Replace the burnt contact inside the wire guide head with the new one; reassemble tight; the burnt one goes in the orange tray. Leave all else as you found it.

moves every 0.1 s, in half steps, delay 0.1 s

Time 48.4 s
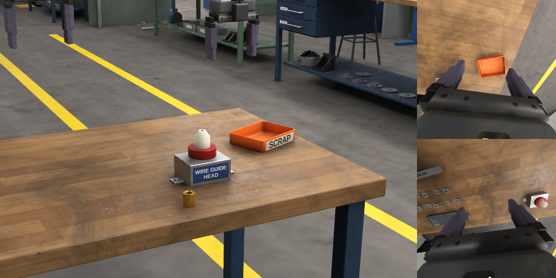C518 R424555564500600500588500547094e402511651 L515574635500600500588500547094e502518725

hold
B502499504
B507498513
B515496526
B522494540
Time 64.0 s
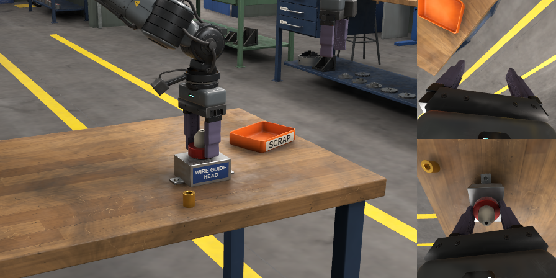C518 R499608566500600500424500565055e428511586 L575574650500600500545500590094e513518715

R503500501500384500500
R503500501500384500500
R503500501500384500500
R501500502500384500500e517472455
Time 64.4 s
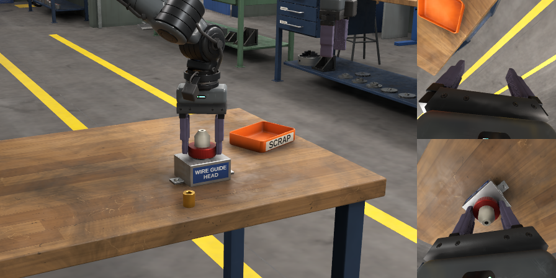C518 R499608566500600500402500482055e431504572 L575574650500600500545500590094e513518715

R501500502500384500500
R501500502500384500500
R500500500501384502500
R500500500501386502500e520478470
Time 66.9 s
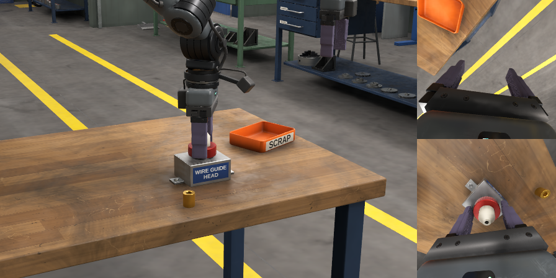C518 R500608566500600500466500406063e436497562 L576574650500600500545500590094e513518715

R500500500500616500500e479528538
R500500500498616501500
R500502500498616501500
R502500499500616500500
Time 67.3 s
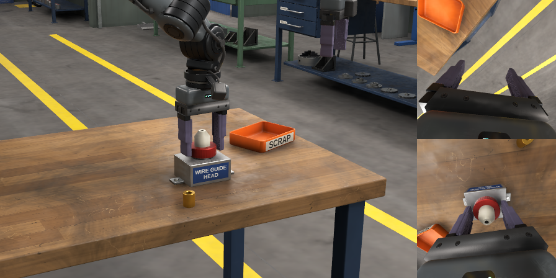C518 R500608566500600500405500467063e432503570 L576574650500600500545500590094e513518715

R500500500500616500500e484532554
R500500500500614500500
R499502503500616500500
R502500499498616501500
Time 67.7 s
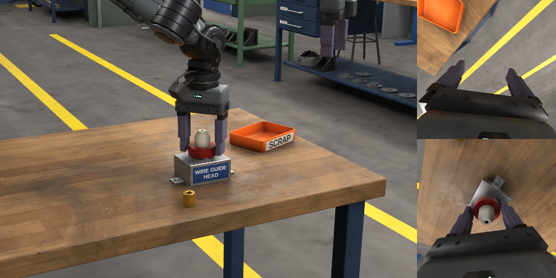C518 R500608566500600500415500553063e429510583 L576574650500600500545500590094e513518715

R500500500500616500500e497530575
R500500500500616500500
R498500501500616500500
R502500499498614501500
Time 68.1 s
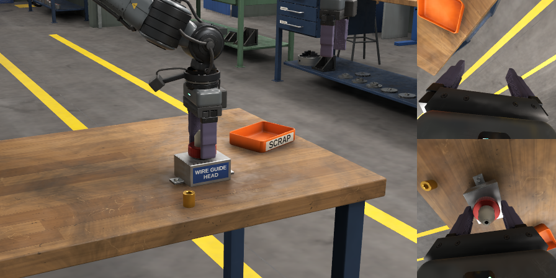C518 R500608566500600501488500599063e429516599 L576574650500600500545500590094e513518715

R500500500498614501500
R502500499500614500500
R500500500500614500500
R502500499498614501500
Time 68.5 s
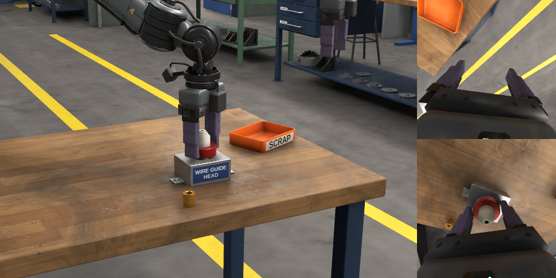C518 R500608566500600501569499572063e433519614 L576574650500600500545500590094e513518715

R500500500498616501500
R502500499500614500500
R502500499500614500500
R500500500498614501500
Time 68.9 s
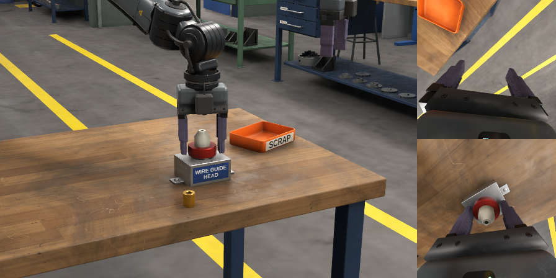C518 R500608566500600501600500491063e439519625 L576574650500600500545500590094e513518715

R500500500498612501500
R499498498498596501500
R502498499501572502460
R499500498501540502460
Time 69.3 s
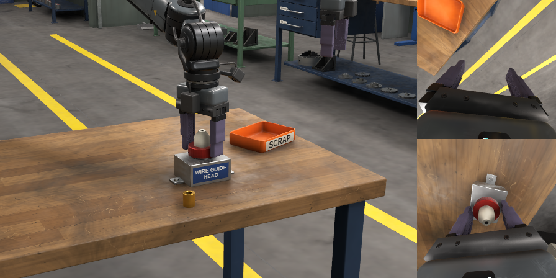C518 R500608566500600501568500427063e447519630 L576574650500600500545500590094e513518715

R499500498498512501460
hold
hold
R502500499500498500460
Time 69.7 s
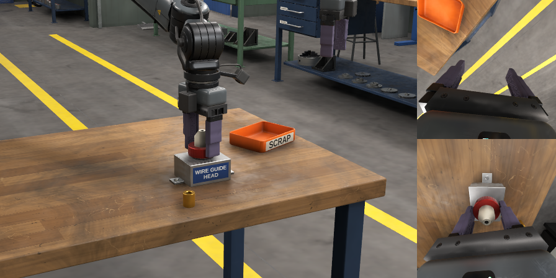C518 R499608566500600500564500423055e447519631 L576574650500600500545500590094e513518715

R502500499500494500490
R502500499500470500490
R502500499500440500490
R502500499500412500500
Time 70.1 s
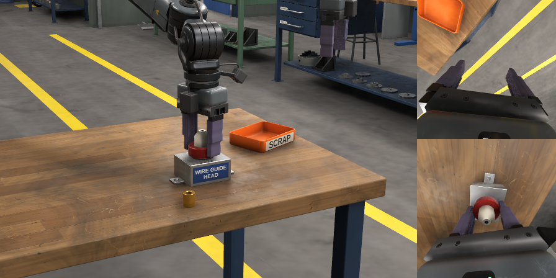C518 R499608566500600500580500440055e444519629 L575574650500600500545500590094e513518715

R502500499500394500500
R502500499500386500500
R502500499500384500500e465500457
R502500499500382500500
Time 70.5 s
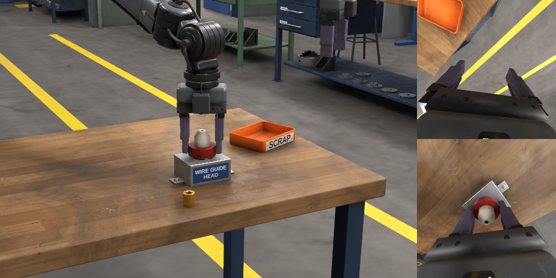C518 R499608566500600500598500520055e436519622 L575574650500600500545500590094e513518715

R502500499500382500500
R502500499500384500500
R502500499500384500500
R502500499500384500500
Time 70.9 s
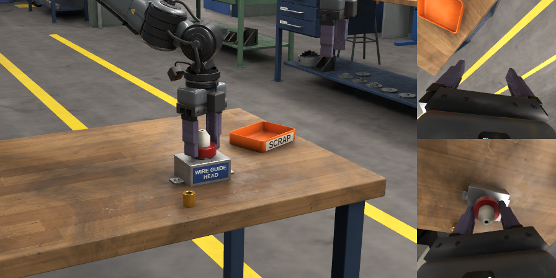C518 R500608566500600500546500589055e431518611 L575574650500600500545500590094e513518715

R502500499500384500500
R502500499500384500500
R502500499500384500500
R502500499500382500500
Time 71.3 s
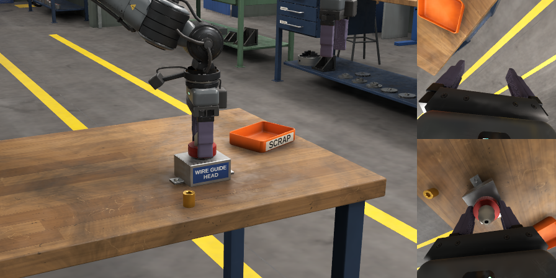C518 R500608566500600500460500592055e428514594 L575574650500600500545500590094e513518715

R502500499500382500500
R502500499500384500500
R502500499500384500500
R502500499500384500500
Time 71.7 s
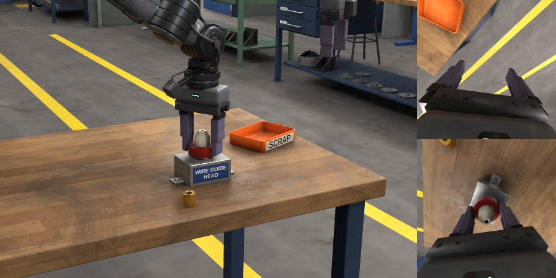C518 R499608566500600500403500525055e429507578 L575574650500600500545500590094e513518715

R502500499500386500500
R502500499500384500500e515472455
R502500499500384500500
R502500499500384500500
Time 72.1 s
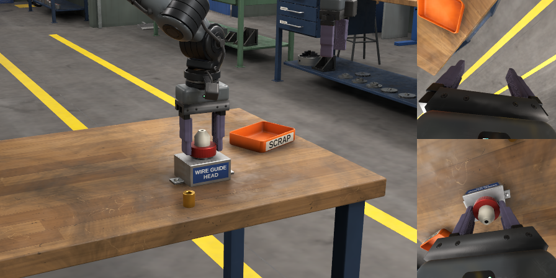C518 R499608566500600500419500441055e433501567 L575574650500600500545500590094e513518716

R502500499500386500500
R502500499500384500500
R502500499500384500500
R502500499500384500500
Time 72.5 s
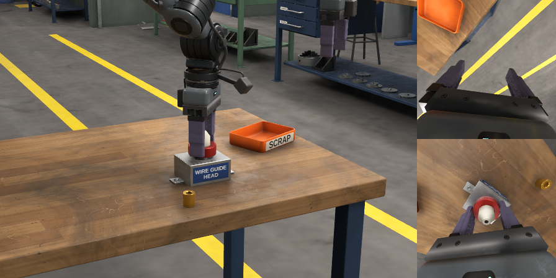C518 R499608566500600500495500400055e438495559 L575574650500600500545500590094e513518716

R502500499500388500500e517482480
R502500499500404500500
R500500500500426500500
R500498500502458499500
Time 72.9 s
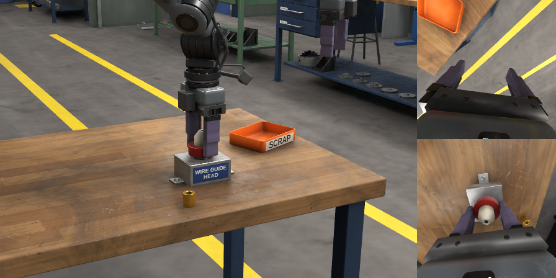C518 R499608566500600500563500422055e441491555 L576574650500600500545500590094e513518716

R500496500
R500496500500498500500
hold
hold
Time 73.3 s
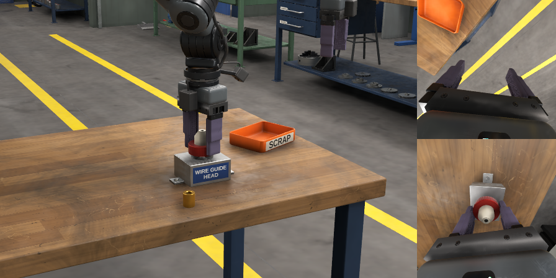C518 R499607566500600500567500426055e441490555 L576574650500600500545500590094e513518715

hold
R500486500
R500472500500502500500
R500466500500506500500
R500466500500510500500
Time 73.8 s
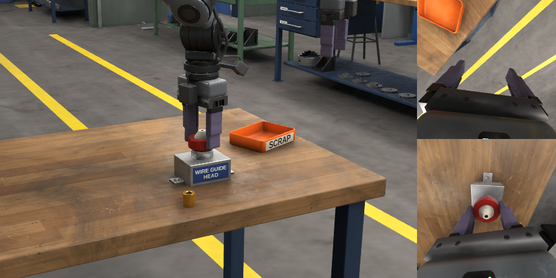C518 R499602566500600500566500425055e440488553 L576574650500600500545500590094e513518715

R500466500500514500500
R498464501500514500500
R487464513500516500500
R471464526500520500500
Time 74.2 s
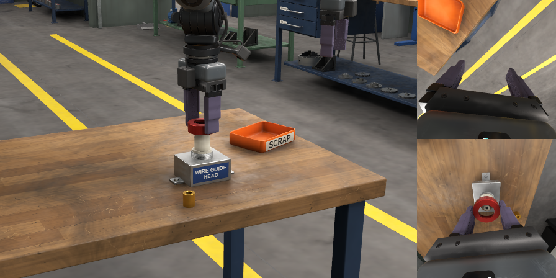C518 R498594567500600500557500418055e436485551 L576574650500600500545500590094e513518715

R453476543500522500500
R437490554501522502500
R432508562501520502500
R437524558500520500500
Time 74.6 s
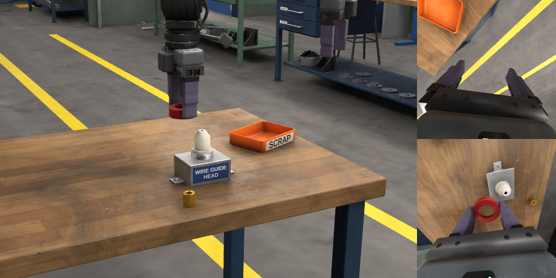C518 R486592578500600500543500410055e428482551 L576574650500600500545500590094e513518715

R451550545500520500500
R467574529502520499500
R486586515501522497500
R495586504499522498500
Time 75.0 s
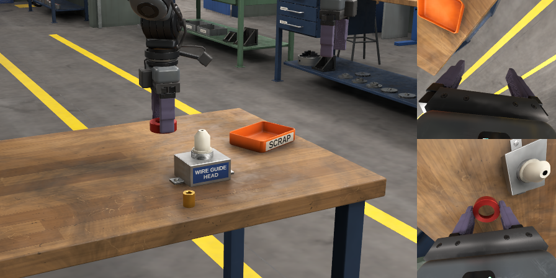C518 R478607586500600500527500404055e425489556 L576574650500600500545500590094e513518715

R500574500500520500500
R500558500500518500500
R499536498500514500500e502522525
R499518498498508501500e499514515
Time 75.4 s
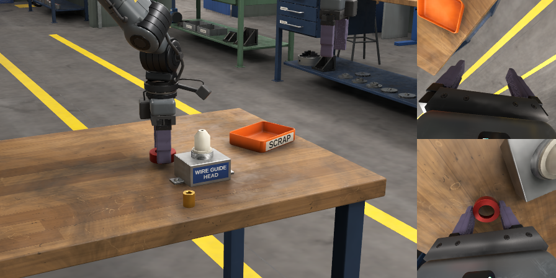C518 R478620586500600501514501401055e427496563 L576574650500600500545500590094e513518715

R500508500e500506506
Re501500502
hold
hold
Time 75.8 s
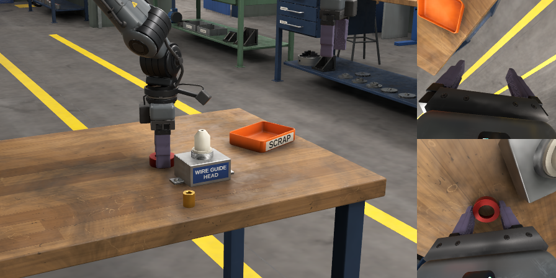C518 R478621586500600500513500401055e427497564 L576574650500600500545500590094e513517715

R500500500500502500516
hold
hold
hold
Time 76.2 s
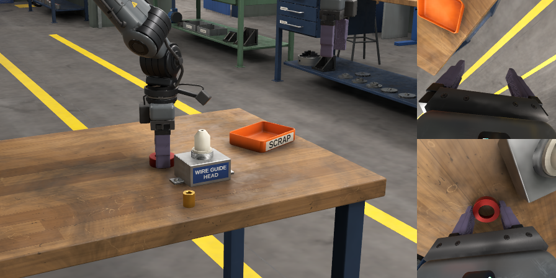C518 R478621586500600500512500401070e427497564 L576574650500600500545500590094e513518715

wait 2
R500498500
R500482500
R500462500
R499448498
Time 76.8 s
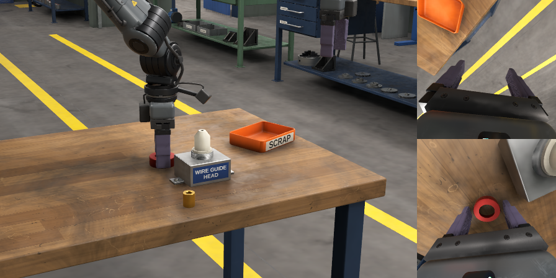C518 R478618586500600500512500401071e426495562 L576574650500600500545500590094e513517715

R501440497500500500480
R503432497
R508428493
R525432479
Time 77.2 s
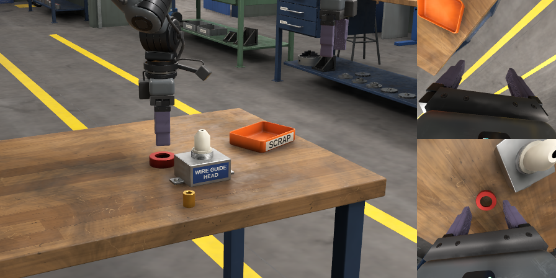C518 R478604585500600500512500401071e423487556 L576574650500600500545500590094e513518715

R539442464
R554462453
R561482447
R561494449
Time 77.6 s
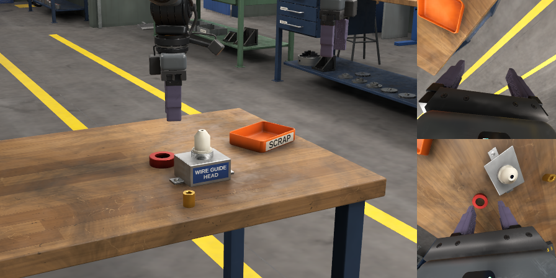C518 R488593577500600500512500401051e428485553 L575574650500600500545500590094e513518715

R554498451
R541500464
R527500474
R515500489
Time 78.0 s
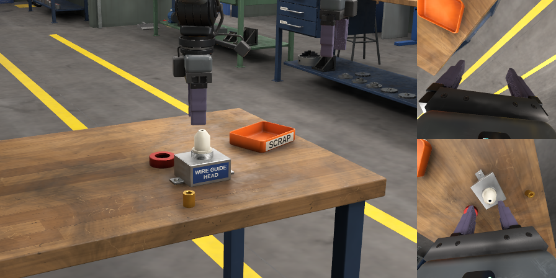C518 R498592567500600500512500401051e435487553 L576574650500600500545500590094e513518716

R503500497
hold
hold
R500518500
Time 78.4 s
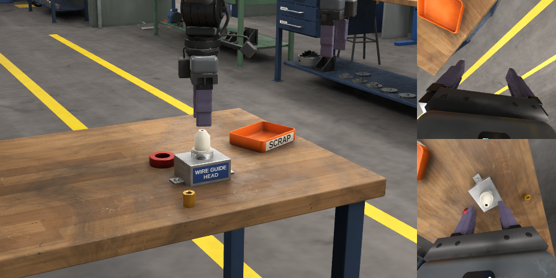C518 R500592566500600500512500401051e435487553 L576574650500600500545500590094e513518715

R498534501
R499542503
R500542500
R499538498
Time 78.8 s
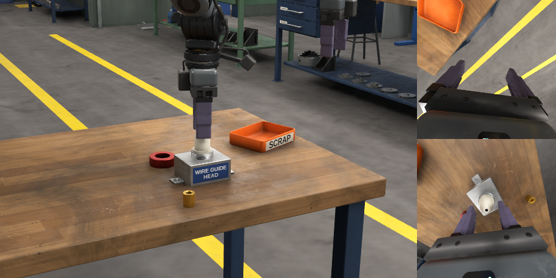C518 R499601566500600500512500401051e437490555 L576574650500600500545500590094e513518715

R500532500
R500518500
hold
hold
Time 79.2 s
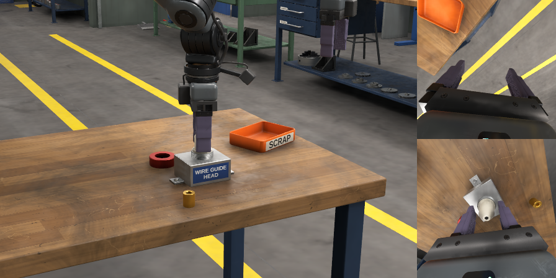C518 R499605566500600500512500401051e438492557 L576574650500600500545500590094e513517715

R500500500500500500460
R500500500500500500460
R500500500500500500460
hold
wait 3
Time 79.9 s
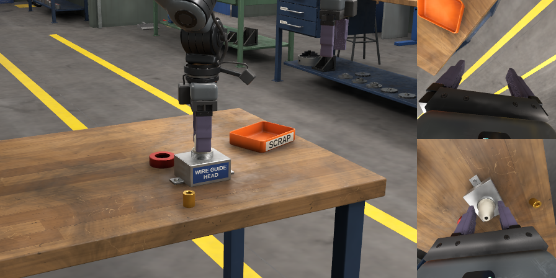C518 R499605566500600500512500401035e438492557 L576574650500600500545500590094e513518715

R500500500500500500464
hold
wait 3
R500482500
R500466500
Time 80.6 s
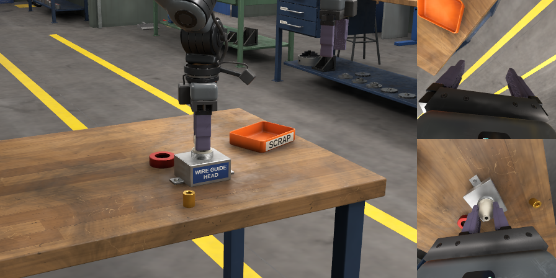C518 R499605566500600500512500401030e438492556 L576574650500600500545500590094e513518715

R499458498
R499458503
R500458521
R503462541
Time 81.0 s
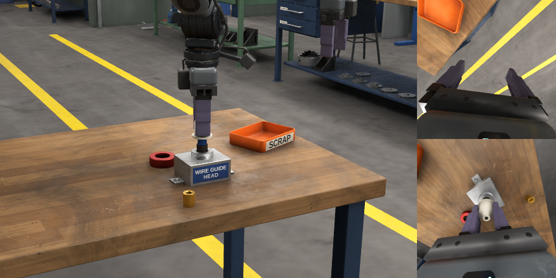C518 R499596567500600500512500401030e435488554 L576574650500600500545500590094e513518715

R503476568
R503492587
R502504596e506536532
R503516594
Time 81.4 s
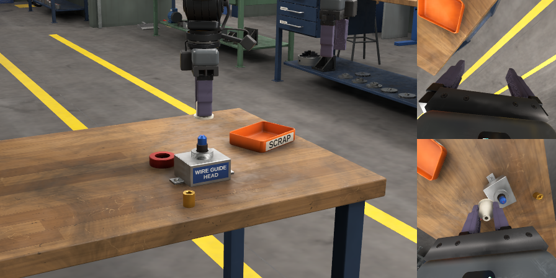C518 R500591583500600500512500401030e436493557 L576574650500600500545500590094e513517715

R502542579
R504568558
R502584531
R500588513
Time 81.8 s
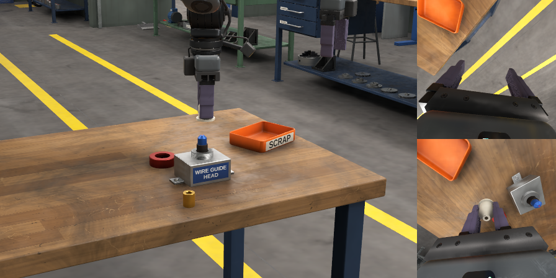C518 R501603598499600500512500401030e440501566 L576574650500600500545500590094e513517715

R500576500
R502558499
R501536497
R500520500
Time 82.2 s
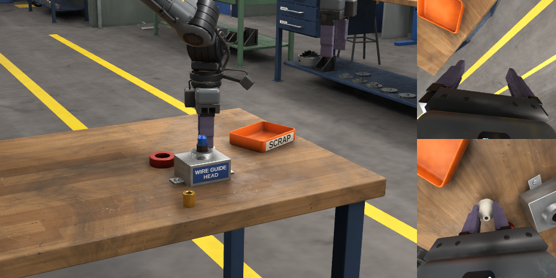C518 R501618599499600500512500401030e444504570 L576574650500600500545500590094e513517715

R500508500
hold
hold
R498500501500500500521
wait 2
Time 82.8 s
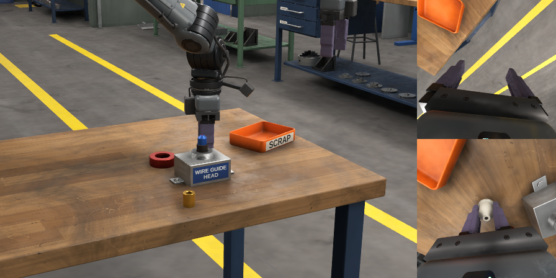C518 R501620599500600500512500401030e444505571 L576574650500600500545500590094e513517715

hold
hold
hold
hold
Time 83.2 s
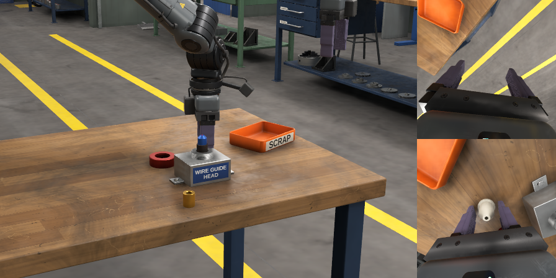C518 R500620599500600500512500401051e444505571 L576574650500600500545500590094e513517715

hold
R500498500
R500486500
R500470500
R501456497
R501448497500500500482
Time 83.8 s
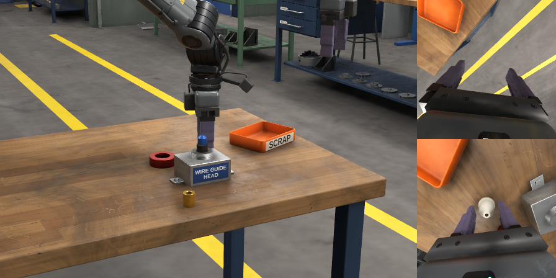C518 R501615599500600500512500401051e442503568 L576574650500600500545500590094e513517715

R500436494
R498428482e479480473
R499434458e480474471
R498450435
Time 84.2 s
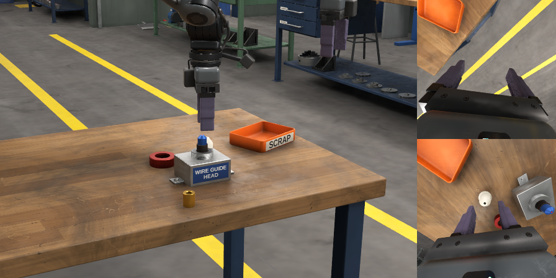C518 R501601596500600500512500401038e438498562 L576574650500600500545500590094e513518715

R499470418
R497488413
R496498415
R498500423
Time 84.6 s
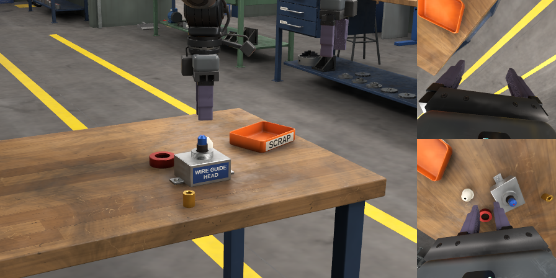C518 R500595578500600500512500401033e436491556 L576574650500600500545500590094e513518715

R500500441
R500500460
R498502480
hold
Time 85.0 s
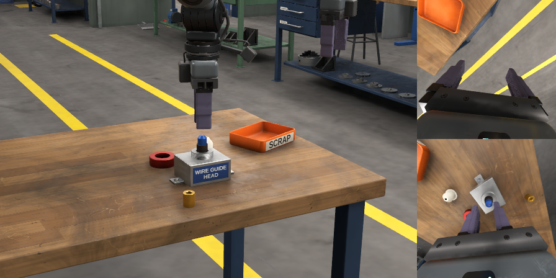C518 R500595566500600500512500401033e436488554 L576574650500600500545500590094e513518715

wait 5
R498500501
hold
hold
hold
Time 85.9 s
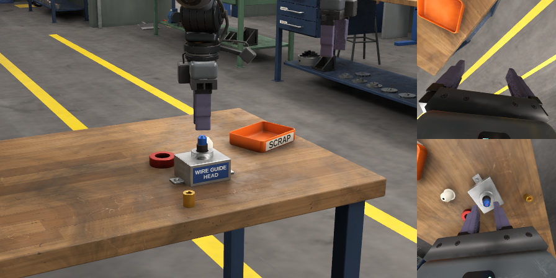C518 R499595566500600500512500401033e435488554 L576574650500600500545500590094e513518715

R500516500
R500534500
R501538502
R500532500
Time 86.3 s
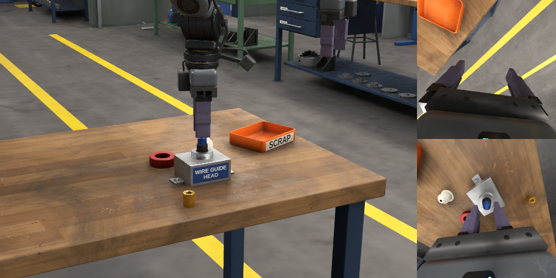C518 R499601567500600500512500401033e437490555 L576574650500600500545500590094e513518715

R499518498
hold
R500500500
R501500502500500500467
hold
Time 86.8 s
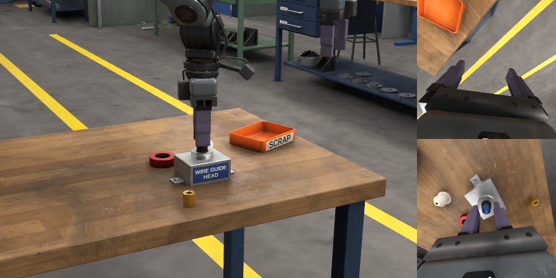C518 R499603566500600500512500401033e437491556 L576574650500600500545500590094e513518715

hold
hold
hold
hold
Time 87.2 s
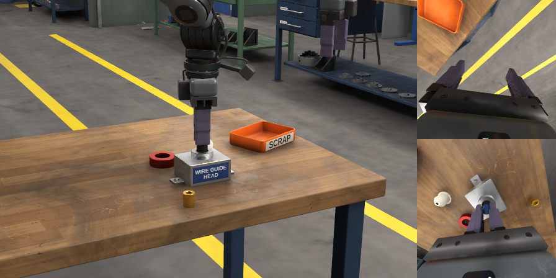C518 R499603567500600500512500401016e438491556 L576574650500600500545500590094e513518715

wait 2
R500490500
R499480496
R496470476
R493466452
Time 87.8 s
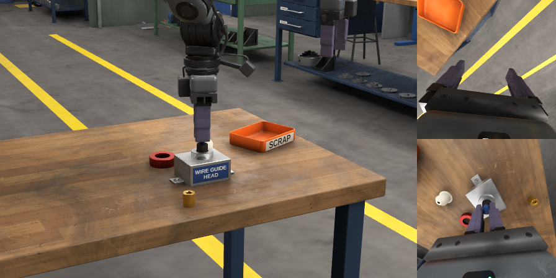C518 R499600566500600500512500401016e436489554 L576574650500600500545500590094e513518715

R491474425
R489488407
R486502399
R487514401
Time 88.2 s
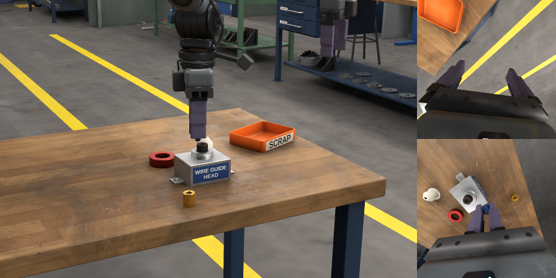C518 R497596548500600500512500401016e436484550 L576574650500600500545500590094e513518715

R490538417
R493558439
R497558470
R498544488
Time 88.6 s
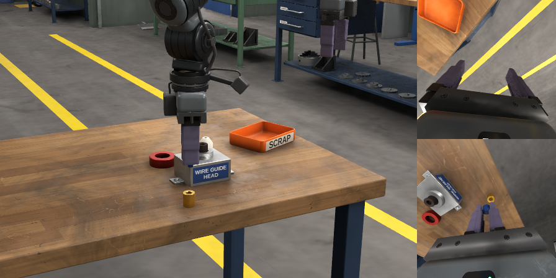C518 R495605532500600500512500401016e443487553 L576574650500600500545500590094e513518716

R499524498
R500508500
hold
hold
